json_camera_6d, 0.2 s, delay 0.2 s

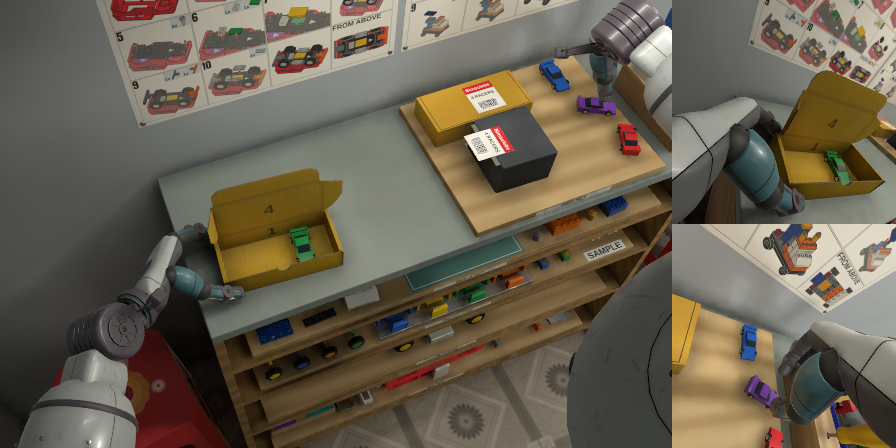R 507 -269 1352, 25 57 78, 16 -82 55, 38, tips 21 29 153, 30 88 155, 6 87 154. L -188 68 1201, 76 6 64, 35 80 -49, 89, tips 22 -3 153, 30 -113 155, 6 -113 155. Base. Camera 1863, 0 -56 -83
{"right": {"position": [0.507, -0.269, 1.352], "rotation": [-0.954, 0.012, 0.298, 0.162, -0.819, 0.551], "gripper": 0.038, "thumb": [0.021, 0.029, 0.153], "index": [0.030, 0.088, 0.155], "middle": [0.006, 0.087, 0.154]}, "left": {"position": [-0.188, 0.068, 1.201], "rotation": [0.546, -0.597, -0.588, 0.346, 0.800, -0.490], "gripper": 0.089, "thumb": [0.022, -0.003, 0.153], "index": [0.030, -0.113, 0.155], "middle": [0.006, -0.113, 0.155]}, "base": [0.000, 0.000, 0.000]}

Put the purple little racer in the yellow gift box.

{"right": {"position": [0.511, -0.260, 1.366], "rotation": [-0.953, 0.006, 0.303, 0.170, -0.817, 0.550], "gripper": 0.038, "thumb": [0.021, 0.028, 0.153], "index": [0.030, 0.088, 0.155], "middle": [0.006, 0.088, 0.154]}, "left": {"position": [-0.188, 0.069, 1.201], "rotation": [0.548, -0.595, -0.588, 0.345, 0.801, -0.490], "gripper": 0.073, "thumb": [0.022, -0.014, 0.153], "index": [0.029, -0.107, 0.155], "middle": [0.006, -0.107, 0.155]}, "base": [0.000, 0.000, 0.000]}
